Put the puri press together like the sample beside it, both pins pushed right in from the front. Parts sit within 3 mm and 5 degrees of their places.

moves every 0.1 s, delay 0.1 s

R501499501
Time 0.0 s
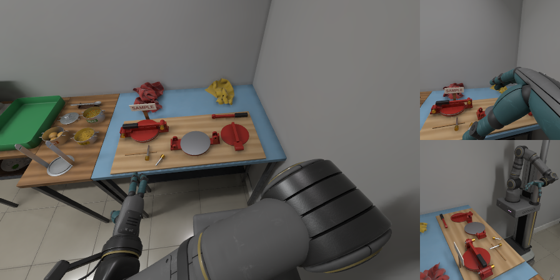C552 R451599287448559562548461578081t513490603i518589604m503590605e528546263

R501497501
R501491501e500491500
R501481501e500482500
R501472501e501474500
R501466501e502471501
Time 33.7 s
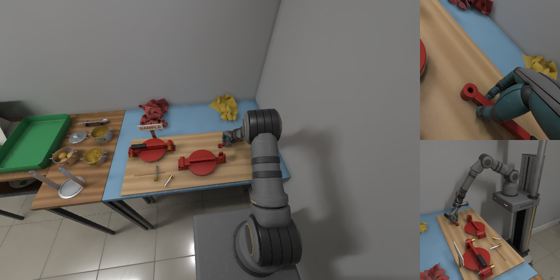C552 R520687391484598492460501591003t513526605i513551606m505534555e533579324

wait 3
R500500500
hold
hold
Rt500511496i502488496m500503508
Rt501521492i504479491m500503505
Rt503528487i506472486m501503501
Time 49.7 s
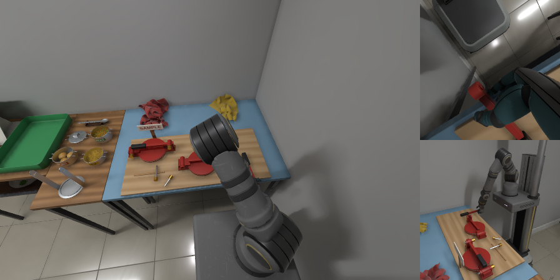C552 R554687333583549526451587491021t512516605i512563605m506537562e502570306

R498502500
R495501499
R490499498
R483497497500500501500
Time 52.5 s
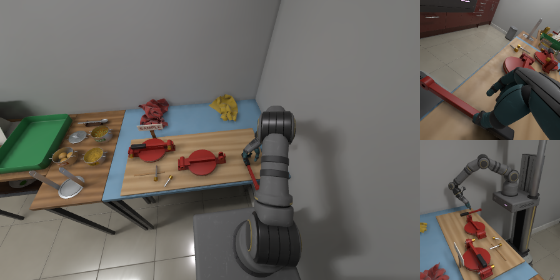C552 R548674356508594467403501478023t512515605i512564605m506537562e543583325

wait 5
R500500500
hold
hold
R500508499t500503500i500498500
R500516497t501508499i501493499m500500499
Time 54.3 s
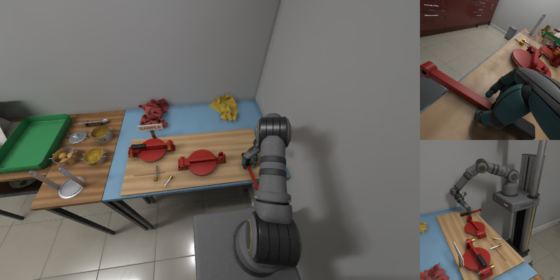C552 R549687354508594467402501479017t513519604i513560605m505537562e544590327

hold
Rt500502500i499499500
Rt500504500i499497500
Rt500504500
Rt500504500i500496500
Rt500504500i500496500
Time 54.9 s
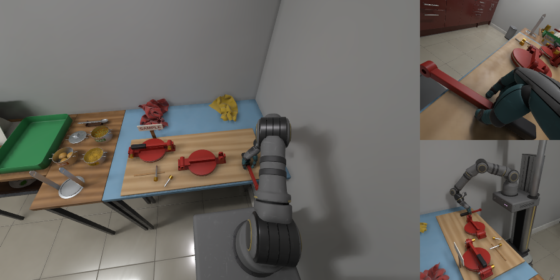C552 R549687354508594467402501479013t513522604i512558605m505537562e544590327

Ri500496500
Rt500503500i500496500
Rt500503500i500496500
Rt500503500i501496500
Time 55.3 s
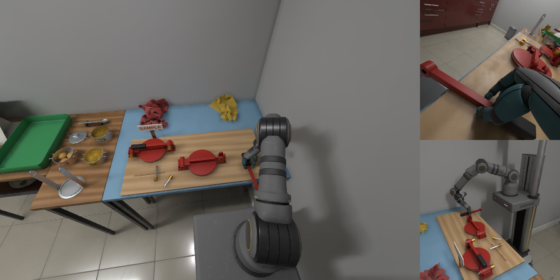C552 R549687354508594467402501479007t513526604i513554605m505537562e544590327

Rt500504500i501496500
Rt500499500i501496500
Rt500505499i500496499
Rt501515495i502486495m501500498
Rt503524489i504478489m501500497
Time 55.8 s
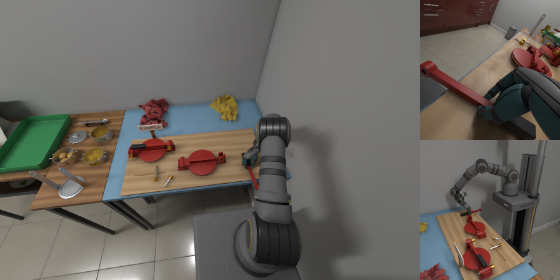C552 R549687354508594467402501479003t513528604i513550605m505537562e544590327

Rt503526488i504477488
Rt503526488i505476488m500500497
Rt503525489
Rm500500497
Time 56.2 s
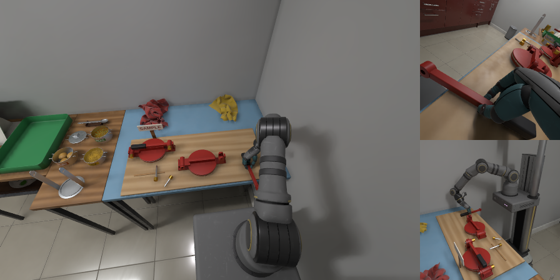C552 R549687354508594467402501479002t513529604i513549605m506537558e544590327

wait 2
Rt505525488m499497497
hold
Rm499497498
Rt504525489
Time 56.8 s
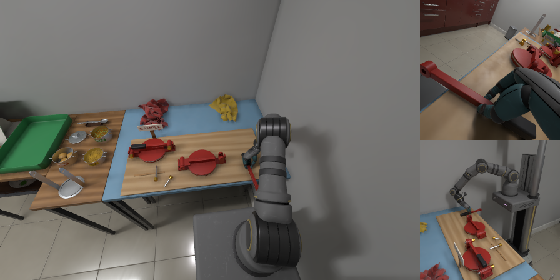C552 R549687354508594467402501479000t514529604i513549605m505535555e544590327

Rt503525489
Rt502525489
hold
hold
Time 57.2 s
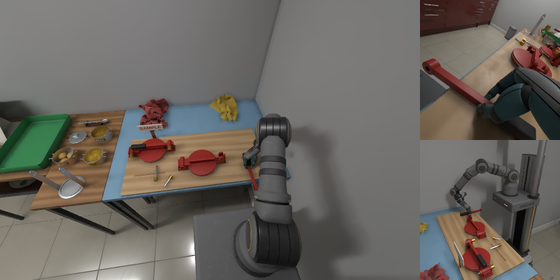C552 R549687354508594467402501479000t514529604i513549605m505534554e544590327

hold
R500489497500498500500
R499479493500496500500
R494467485500490500500
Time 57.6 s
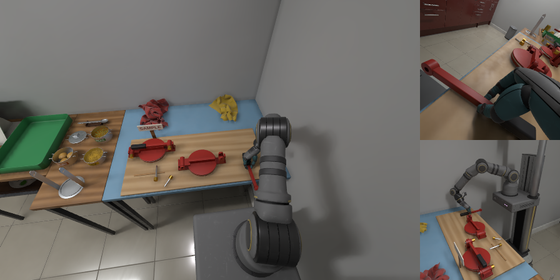C552 R549686353508594467402501478000t514529604i513549605m505534554e543588327

R487459479500484500500
R478459477499479500500
R471462479499476500500
R465469484499475500500
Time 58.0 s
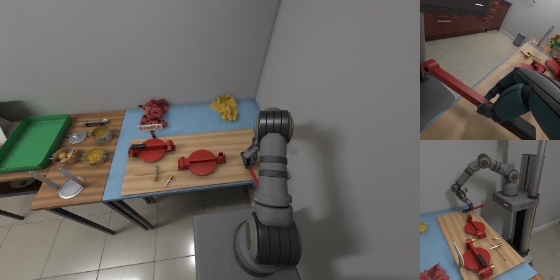C552 R546676348513594469406501465000t514529604i513549605m505534554e540579323

R461474488499474500500e469480486
R459479492499474500500
R457482495499474500500
R456485498500474500500
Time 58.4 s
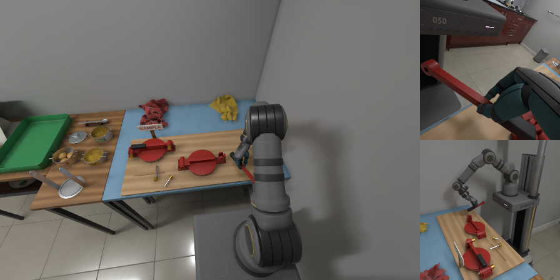C552 R535667344521594473419501441000t514529604i513549605m505534554e531571319

R455488500500474500500
R454491502500474500500
R454492504499475500500
R454494505499475500500
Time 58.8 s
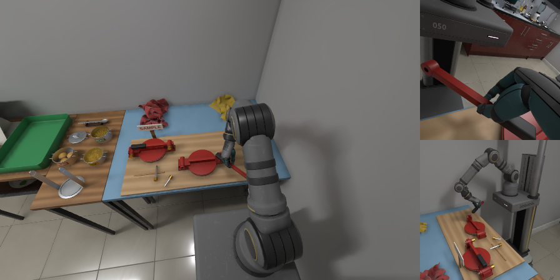C552 R519663344528594480441501419000t514529604i513549605m505534554e521570316

R454496507500475500500
R455498510500475500500
R456500512500475500500
R457502515500475501500
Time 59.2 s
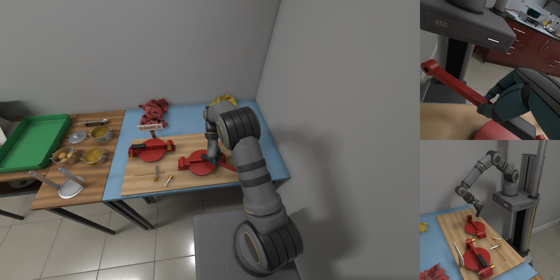C552 R505662347533594488465501406000t514529604i513549605m505534554e513575317

R458504517500475501500
R461507521500475500500
R466509524500476500500
R475510525500479500500
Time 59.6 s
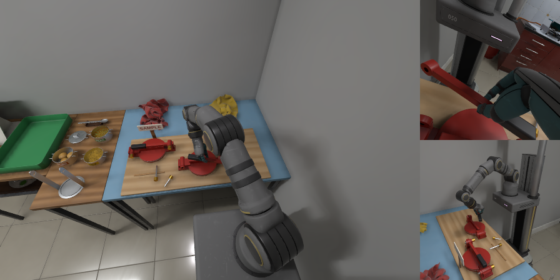C552 R493663353535594497492500400000t514529604i513549605m505534554e505586319

R484510523500484500500
R492507517500490500500
hold
hold
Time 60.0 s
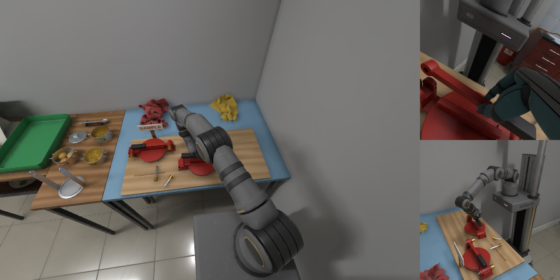C552 R487666359535594502508500400000t514529604i513549605m505534554e502596321

hold
hold
hold
hold
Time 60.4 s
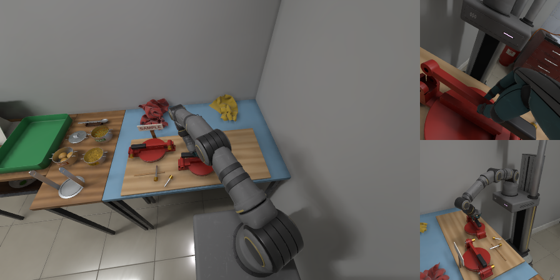C552 R487667360535594503510500400000t514529604i513549605m505534554e502598321

hold
hold
R501498500
hold
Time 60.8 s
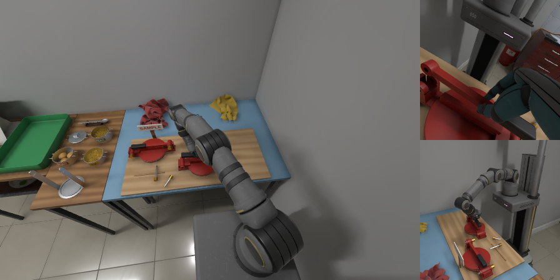C552 R487667360535594503510500400000t514529604i513549605m505534554e502598321

hold
R501499500501498500500
R501500500501496501500
R501501500501495501500
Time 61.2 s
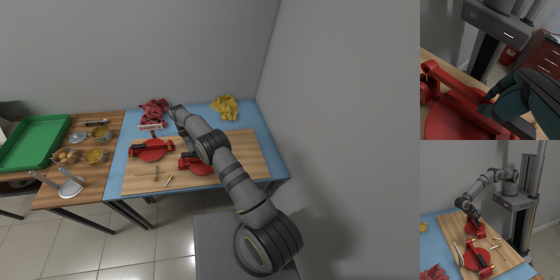C552 R487667360535594504511500401000t514529604i513549605m505534554e502597321

R501502500501495501500
R501505500500496500500
R501507499500497500500
R501508499
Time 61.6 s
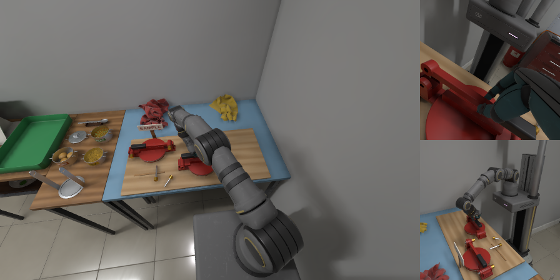C552 R487668360534594506516501401000t514529604i513549605m505534554e501597320

R501508500
R500506500
hold
hold
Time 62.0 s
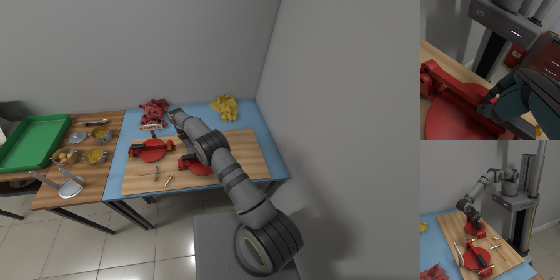C552 R487671360534594506516501401000t514529604i513549605m505534554e501599321

hold
hold
R501503500
R501508500499500501500
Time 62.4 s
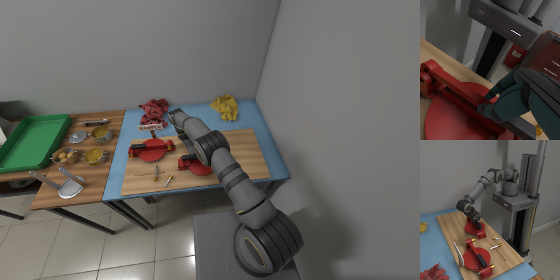C552 R487671360534594506516501401000t514529604i513549605m505534554e501599321

R501512500498500501500
R501512500
R501509500
hold
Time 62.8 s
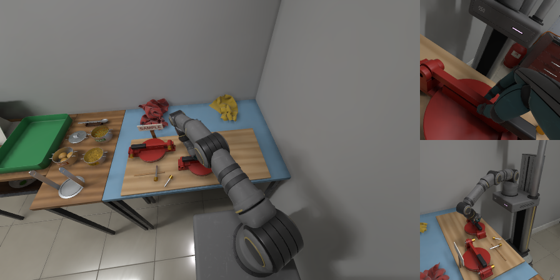C552 R487675360533594505516499401000t514529604i513549605m505534554e501603321

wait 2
R501500500t503519493i504482492
Rt501507498i501493498
Rt500499500i500501500
Rt500499500i500501500
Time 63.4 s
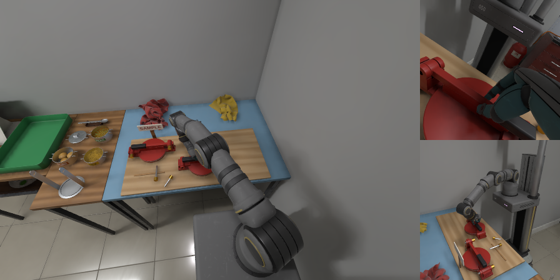C552 R487675360533594505516499401001t514528604i513550605m505534554e501603321

Rt500498500i500502500
Rt500498500i500502500
Rt500494500i500506500m500500501
Rt500490500i500510500m500501503
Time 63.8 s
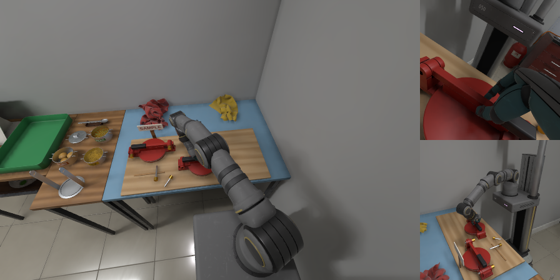C552 R487676360533594505516499401006t514525604i513554605m505534554e501603321

Rt499492500i499507500m501502506
Ri500504500m501502506
hold
Ri500501500m500501503
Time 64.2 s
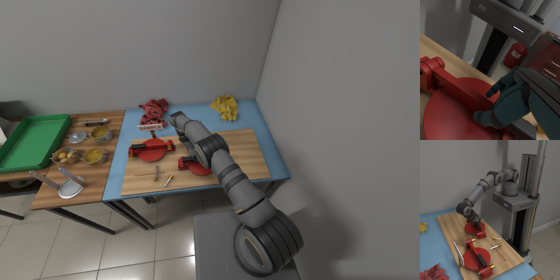C552 R487676360533594505516499401018t513517604i513561605m506536560e501603321

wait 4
R500498500500501500500
R499491498500502500500
R498483495500504500500
R498479488500509500500e500473495
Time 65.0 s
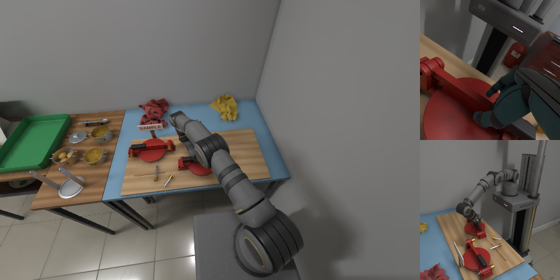C552 R487674360533594505515499401019t513517604i513562605m505536562e501602321

R497478481500516500500e502467494
R495481477500521500500
R493483476500525500500
R491487478500526500500
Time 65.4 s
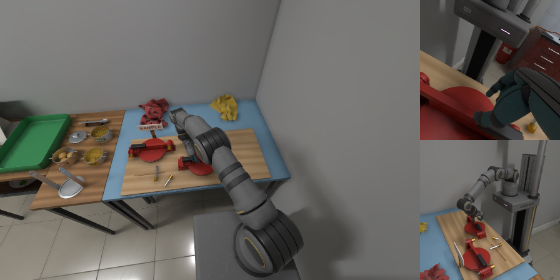C552 R485668355534594500499500400019t513517604i513562605m505536562e502591319

R490489480499526500500
R489491482499526500500
R489492484500527500500
R488494485500527500500
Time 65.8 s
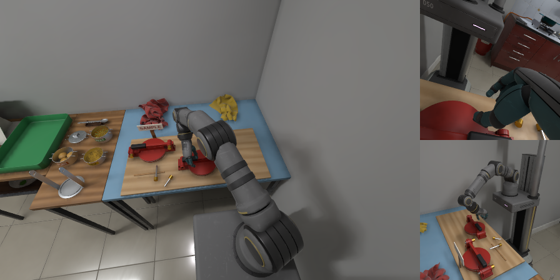C552 R482665348532594490472499404019t513517604i513562605m505536562e505584318

R487495486500527500500
R487496487499526500500
R486497488499526500500
R486498489500526500500
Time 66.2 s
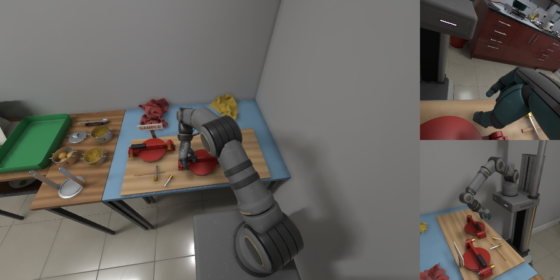C552 R477663343529594481446500416019t513517604i513562605m505536562e507579317

R486499490500526500500
R486499491500527500500e504484492
R486500492500527500500
R486500493500527500500
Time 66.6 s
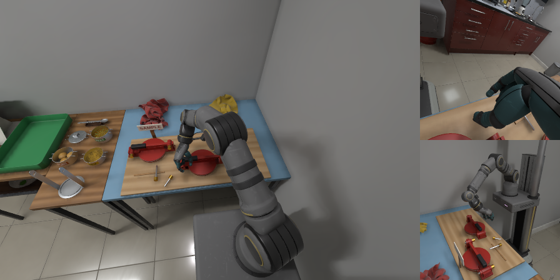C552 R473663340523594474424500435019t513517604i513562605m505536562e509574314

R486501493500526500500
R486502494500526500500
R486503495500526501500
R486503496500526501500
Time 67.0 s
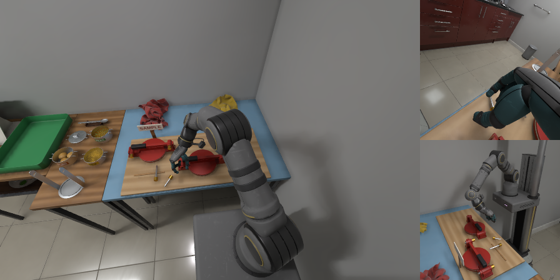C552 R468664338516594469411500455019t513517604i513562605m505536562e510571313

R486504497500527500500
R487505498500527500500
R487506500500526500500
R487507501500526500500
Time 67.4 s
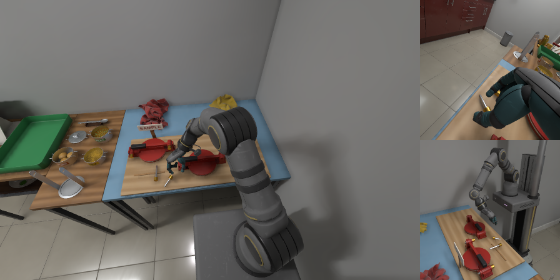C552 R462665337505594466401500486019t513517604i513562605m505536562e512567310

R487508503500526500500
R487509504500526500500e499496496
R488511507500526500500e498498497
R488513510500526500500
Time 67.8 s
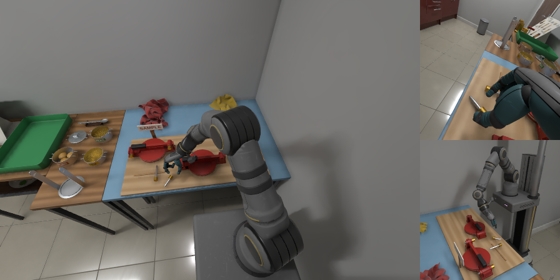C552 R458668337495594466401500514019t513517604i513562605m505536562e512566309

R489514513500525500500
R492514514500522501500
R495512514500517501500
R498509511500511500500
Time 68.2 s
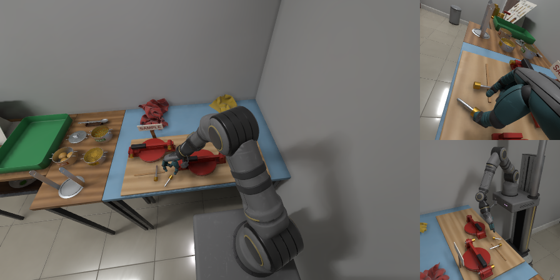C552 R454672341487594468408500539019t513517604i513562605m505536562e512567310

hold
R500502502500502500500
hold
R500499500
